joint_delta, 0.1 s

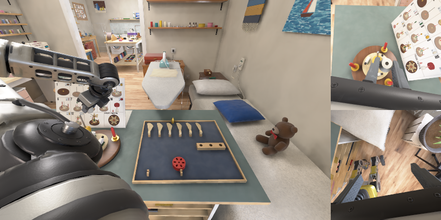R joints 161 65 -120 108 128 -115 44, 300 -320 454, 0 0 -100, 0 -100 0, 110. L joints 48 124 -65 125 -114 94 128, 145 608 253, -33 61 -72, 88 47 0, 28. Torso joints 417. Base. Head 50 34. Camera 97 68 539, 53 63 -56, 77 -64 0

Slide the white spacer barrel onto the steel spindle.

R501501500501500500501500 L504520481502494477490473 B500500500
